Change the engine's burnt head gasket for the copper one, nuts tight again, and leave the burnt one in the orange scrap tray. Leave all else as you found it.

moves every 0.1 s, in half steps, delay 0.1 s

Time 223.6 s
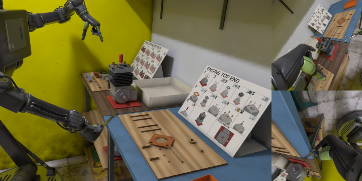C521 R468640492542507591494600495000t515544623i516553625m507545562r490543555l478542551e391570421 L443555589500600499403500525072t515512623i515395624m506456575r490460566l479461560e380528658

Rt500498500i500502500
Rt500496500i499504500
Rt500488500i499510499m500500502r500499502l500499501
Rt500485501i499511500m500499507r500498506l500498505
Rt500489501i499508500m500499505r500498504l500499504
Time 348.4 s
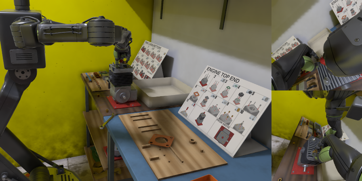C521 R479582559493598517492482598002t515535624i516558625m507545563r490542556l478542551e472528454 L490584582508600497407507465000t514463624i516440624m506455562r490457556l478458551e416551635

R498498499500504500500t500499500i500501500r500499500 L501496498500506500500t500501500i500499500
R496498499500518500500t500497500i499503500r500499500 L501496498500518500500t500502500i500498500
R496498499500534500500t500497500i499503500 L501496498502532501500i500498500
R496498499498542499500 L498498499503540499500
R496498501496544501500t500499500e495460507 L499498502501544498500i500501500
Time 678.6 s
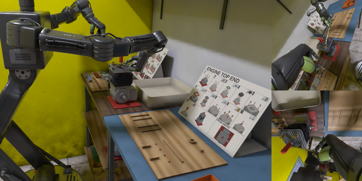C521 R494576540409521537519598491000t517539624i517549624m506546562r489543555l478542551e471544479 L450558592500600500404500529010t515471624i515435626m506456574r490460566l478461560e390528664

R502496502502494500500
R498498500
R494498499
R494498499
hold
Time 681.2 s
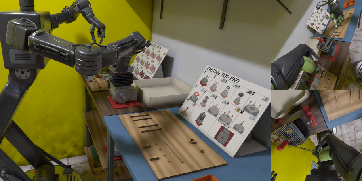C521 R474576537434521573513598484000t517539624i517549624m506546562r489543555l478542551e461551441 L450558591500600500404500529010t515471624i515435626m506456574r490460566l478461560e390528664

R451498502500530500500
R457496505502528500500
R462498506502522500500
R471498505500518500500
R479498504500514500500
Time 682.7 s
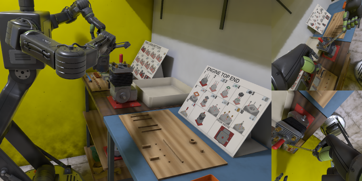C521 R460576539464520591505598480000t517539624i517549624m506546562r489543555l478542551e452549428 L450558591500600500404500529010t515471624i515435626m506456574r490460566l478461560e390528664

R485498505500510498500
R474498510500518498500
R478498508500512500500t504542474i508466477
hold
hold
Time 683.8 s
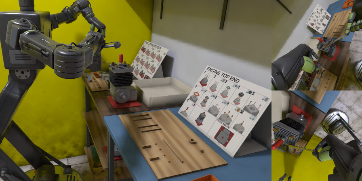C521 R454576542481520596502598480000t517539624i517549624m506546562r489543555l478542551e451549427 L450558591500600500404500529010t515471624i515435626m506456574r490460566l478461560e390528664

hold
R496500501
R487508506507504497500
R478516508513510498500
R483512507
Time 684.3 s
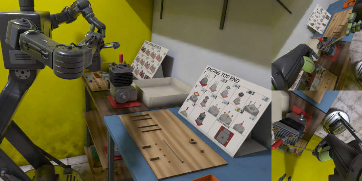C521 R453577542483517597502599483000t517539624i517549624m506546562r489543555l478542551e450550425 L450558591500600500404500529010t515471624i515435626m506456574r490460566l478461560e390528664

R491502505504502499500
hold
hold
R486502508502494502500
R479502515504492503500
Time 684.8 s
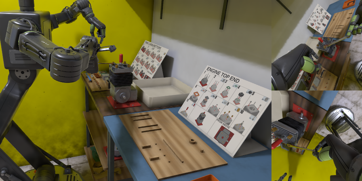C521 R451578543486514598502599486000t517539624i517549624m506546562r489543555l478542551e449551426 L450558591500600500404500529010t515471624i515435626m506456574r490460566l478461560e390528664

R482502511
R491500507
hold
hold
R500498498500494500500
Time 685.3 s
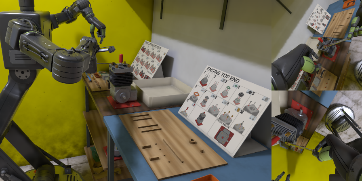C521 R449579545483513598501599487000t517539624i517549624m506546562r489543555l478542551e450552427 L450558591500600500404500529010t515471624i515435626m506456574r490460566l478461560e390528664

R505498495500490500500
R505498495500490500500
R503498494
R496498485502496500500
R494496477
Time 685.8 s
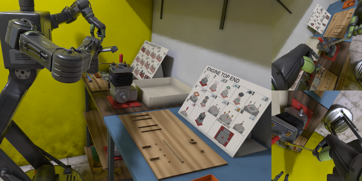C521 R450579543478513597502599487000t517539624i517549624m506546562r489543555l478542551e449552425 L450558592500600500404500529010t515471624i515435626m506456574r490460566l478461560e390528664

R499488469500492498500
R512482464500482498500
R530482458502474500500
R542484455502468500500
R550488456504464499500
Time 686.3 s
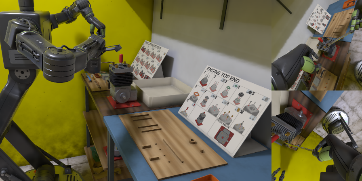C521 R454576534464512592504599488000t517539624i517549624m506546562r489543555l478542551e445550421 L450558592500600500404500529010t515471624i515435626m506456574r490460566l478461560e390528664

R556492461504464499500
R557498465504464499500
R558500469504464499500
R560502472502464498500
R560502472502466498500
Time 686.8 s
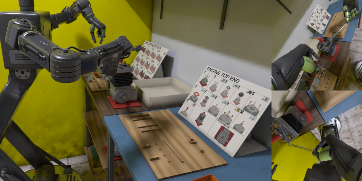C521 R469575523435510575507600494000t517539624i517549624m506546562r489543555l478542551e452552429 L450558591500600500404500529010t515471624i515435626m506456574r490460566l478461560e390528664

R559502474502468498500
R557504475502468498500e542490560
R556506483502474498500
R552506491500480500500
R550506494498484500500
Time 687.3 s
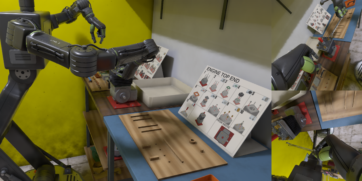C521 R485576516416508554509600498000t517539624i517549624m506546562r489543555l478542551e463550445 L450558591500600500404500529010t515471624i515435626m506456574r490460566l478461560e390528664

R543504495498486498500
R525502498
hold
R498498498500500500500
R496498497
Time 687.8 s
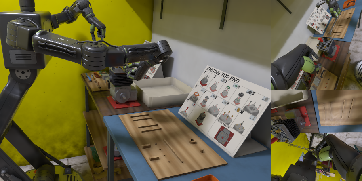C521 R493577515412509547509600498000t517539624i517549624m506546562r489543555l478542551e466549454 L450558592500600500404500529010t515471624i515435626m506456574r490460566l478461560e390528664

hold
R497500495 L500498498 B500500502
R493500491500502498500 L501498494500502500500 B501499505
R490498486500504498500 L500498490500504500500 B502499508
R489496480500504500500 L501498486500506500500 B503499511
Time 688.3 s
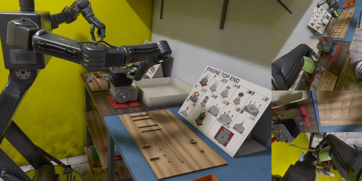C521 R493577515412510547510599498000t517539624i517549624m506546562r489543555l478542551e467549452 L450558592500600500404500529010t515471624i515435626m506456574r490460566l478461560e390528663

R488498475500506500500 L503498484500506500500 B504499514
R485498473502506500500 L505498483500506500500 B504498516
R484498468502508500500 L504498480500508500500e518488493 B504498518
R483498465500508500500 L503498478500508500500e518488494 B505498520
R480496464500508500500 L503498478500508498500e520494494 B506498521
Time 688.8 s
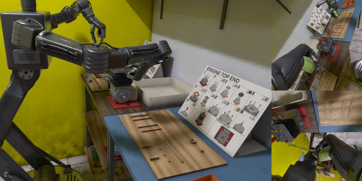C521 R493577515412509547510600498000t517539624i517549624m506546562r489543555l478542551e470550447 L450558591499600500404499530010t515471624i515435626m506456574r490460566l478461560e388526663

R480498466500508500500 L505500479500508498500e524500494 B505498522
R482498466500508500500 L506498479500508500500 B505498522
R481498465500508500500 L504498478500510500500 B505498521
R482496465502508501500 L504498480500508500500 B505498520
R483498469502508501500 L504498482500508500500 B505498519
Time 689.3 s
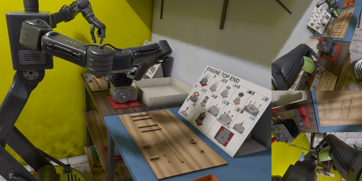C521 R493577515412510547510599498000t517539624i517549624m506546562r489543555l478542551e474550442 L450558591500600500405500530010t515471624i515435626m506456574r490460566l478461560e387526662

R484498471500508500500 L503498484500508500500 B505499518
R487498476500506500500 L503498486500506500500 B504499516
R487498482500504500500 L500498489500504500500 B503499513
R489496485 L499498491 B502499509
R492496488500502500500 L499498493501502498500 B502499506
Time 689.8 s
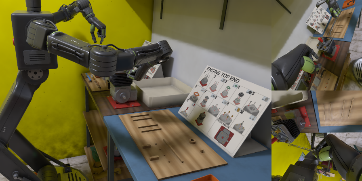C521 R493577515412509547510600498000t517539624i517549624m506546562r489543555l478542551e476550440 L450558591499600500404499529010t515471624i515435626m506456574r490460566l478461560e385525661

hold
L498498499
R498498499
hold
hold
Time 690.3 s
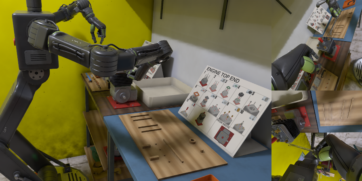C521 R493577515412509547509600498000t517539624i517549624m506546562r489543555l478542551e477550440 L451558591500600500404500529010t515471624i515435626m506456574r490460566l478461560e385525661

R497498501
hold
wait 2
R500500504501498498500
R502502510500496496500
R503508514
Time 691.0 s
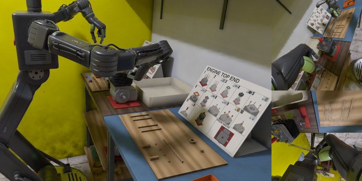C521 R494578516412511546511599498000t517539624i517549624m506546562r489543555l478542551e477550441 L451558591500600500404500529010t515471624i515435626m506456574r490460566l478461560e385525661

R503512514500498500500
R501512513500498500500t504542473i507467478
R498508510
R497504507
R496500505
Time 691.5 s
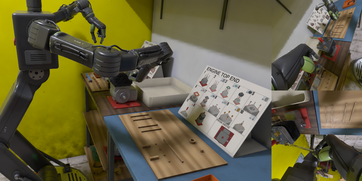C521 R494581519411511544511599498000t517540624i517549624m506546562r489543555l478542551e479551444 L451558591500600500404500529010t515471624i515435626m506456574r490460566l478461560e385525661

R496498505
R496498505
R498496506
R499496508
R499496508
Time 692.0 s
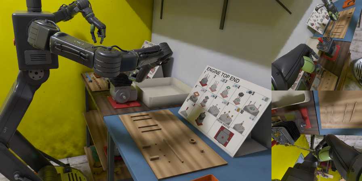C521 R495581519411511544511599498000t517540624i517549624m506546562r489543555l478542551e479551444 L451558591500600500404500529010t515471624i515435626m506456574r490460566l478461560e385525661

R499496508
hold
hold
hold
R490496502
R487496499
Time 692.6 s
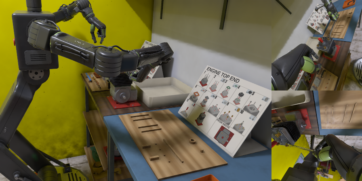C521 R495581519411511544511599498000t517540624i517549624m506546562r489543555l478542551e479551445 L451558591500600500404500529010t515471624i515435626m506456574r490460566l478461560e385525661

R489496500
hold
R494498504
R493498506
hold
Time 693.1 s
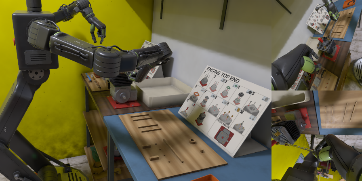C521 R494581519411511544511599498000t517540624i517549624m506546562r489543555l478542551e479551444 L451558591500600500404500529010t515471624i515435626m506456574r490460566l478461560e385525661

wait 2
R497496503
R498496499
R499496497
hold
R497498497
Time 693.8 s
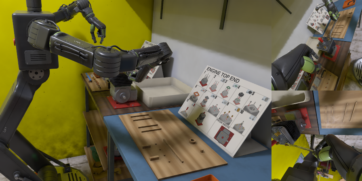C521 R494581519411511544511599498000t517540624i517549624m506546562r489543555l478542551e479551444 L450558591500600500404500529010t515471624i515435626m506456574r490460566l478461560e385525661

hold
hold
hold
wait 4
R497496501
R497496503
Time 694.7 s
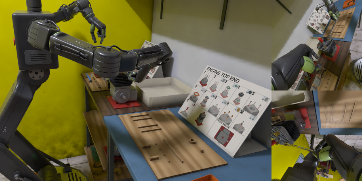C521 R494581519411511544511599498000t517540624i517549624m506546562r489543555l478542551e479551443 L451558591500600500404500529010t515471624i515435626m506456574r490460566l478461560e385525661

hold
R497498503
hold
hold
R496498500
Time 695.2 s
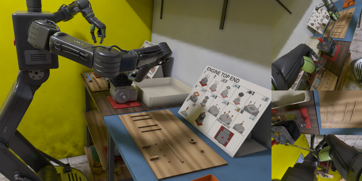C521 R494581519411511544511599498000t517540624i517549624m506546562r489543555l478542551e479551444 L451558591500600500404500529010t515471624i515435626m506456574r490460566l478461560e385525661

R495498502
R495496502
R495496502
hold
R497498503
hold
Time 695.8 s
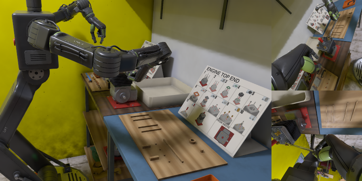C521 R493581519411511544511599498000t517540624i517549624m506546562r489543555l478542551e479552444 L451558591500600500404500529010t515471624i515435626m506456574r490460566l478461560e385525661

hold
R502498505
R508498508500496500500
R512498512500492500500
R518498514500488500500
R520498515502486501500
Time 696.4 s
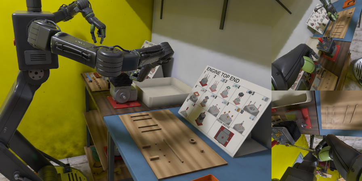C521 R497581521409511539511599499000t517540624i517549624m506546562r489543555l478542551e482552449 L451558591500600500404500529010t515471624i515435626m506456574r490460566l478461560e385525661

R516498513500486500500
R509498510500490500500
R501496507500494500500
R497498503
R495498502
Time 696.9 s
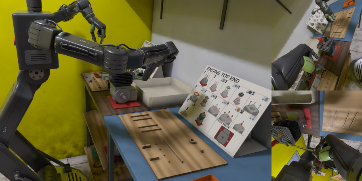C521 R499581523406511531511599499000t517540624i517549624m506546562r489543555l478542551e485552456 L451558591500600500404500529010t515471624i515435626m506456574r490460566l478461560e385525661

hold
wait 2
R497498503
R493498506500498500500
R491498507
R491498507
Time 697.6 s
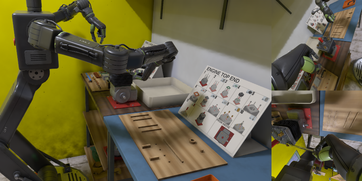C521 R498581524405511530511599499000t517540624i517549624m506546562r489543555l478542551e485552457 L451558591500600500404500529010t515471624i515435626m506456574r490460566l478461560e385525661

hold
R496496505503498499500
hold
R494496504500500500500
hold
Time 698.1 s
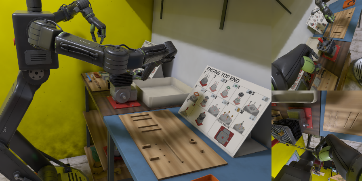C521 R498581525405511530512599500000t517540624i517549624m506546562r489543555l478542551e485552457 L451558591500600500404500529010t515471624i515435626m506456574r490460566l478461560e385525661

hold
R493498501502506501500
R489498500502512501500
R484496498501520498500
R481496494502530496500
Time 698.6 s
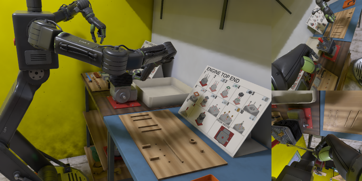C521 R497581524407511536511599499000t517540624i517549624m506546562r489543555l478542551e483552452 L451558591500600500404500529010t515471624i515435626m506456574r490460566l478461560e385525661

R477496493503536499500
R474496494503538499500
R474496496501536498500
R476496496501534498500
R478496500503528499500
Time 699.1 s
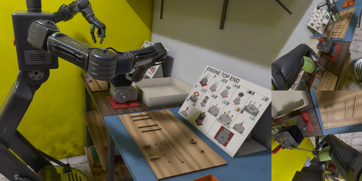C521 R492581522423512563512599496000t518540624i517549624m506546562r489543555l478542551e472551434 L451558591500600500404500529010t515471624i515435626m506456574r490460566l478461560e385525661

R482496501503520499500
hold
R493496506500504500500
hold
hold
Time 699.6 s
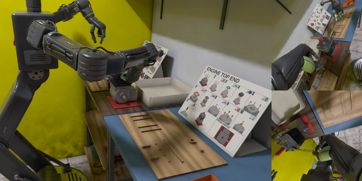C521 R490581521432512572512599495000t518540624i517549624m506546562r489543555l478542551e469550430 L451558591500600500404500529010t515471624i515435626m506456574r490460566l478461560e385525661

R490498504503512499500
R482498501503524499500
R477496499501530498500
R474496500501532498500
R474496500501534498500
